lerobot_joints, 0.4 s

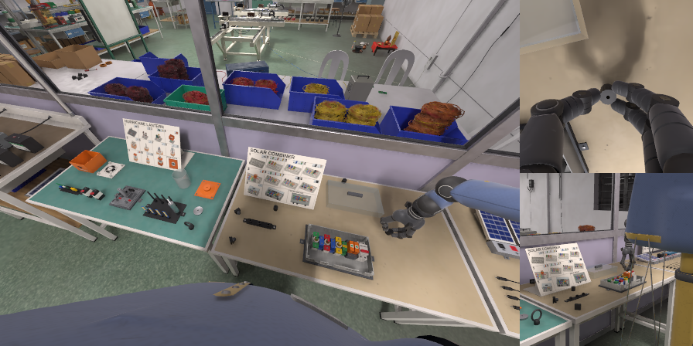R joints 85 66 -121 101 -55 -9 -132, 618 -541 51, 0 0 -100, -26 -97 0, 15, tips 0 -20 176, 15 17 177, -15 18 178. Torso joints 844. Base. Camera 131 9 906, 62 16 -77, 24 -97 -1
{"j1.pos": 85.0, "j2.pos": 66.1, "j3.pos": -121.0, "j4.pos": 100.9, "j5.pos": -55.0, "j6.pos": -8.7, "j7.pos": -132.2, "grip.pos": 10, "thumb_x.pos": 0.0, "thumb_y.pos": -19.9, "thumb_z.pos": 175.9, "index_x.pos": 15.2, "index_y.pos": 17.4, "index_z.pos": 177.3, "middle_x.pos": -15.2, "middle_y.pos": 18.3, "middle_z.pos": 178.0, "t1.pos": 844.4, "forward.pos": 0.0, "left.pos": 0.0, "turn_left.pos": 0.0}

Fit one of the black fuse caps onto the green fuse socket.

{"j1.pos": 89.0, "j2.pos": 66.0, "j3.pos": -120.3, "j4.pos": 109.9, "j5.pos": -60.6, "j6.pos": -10.7, "j7.pos": -131.7, "grip.pos": 0, "thumb_x.pos": 0.0, "thumb_y.pos": -12.4, "thumb_z.pos": 173.4, "index_x.pos": 15.2, "index_y.pos": 12.9, "index_z.pos": 175.8, "middle_x.pos": -15.2, "middle_y.pos": 11.3, "middle_z.pos": 176.0, "t1.pos": 846.4, "forward.pos": 0.0, "left.pos": 0.0, "turn_left.pos": 0.0}
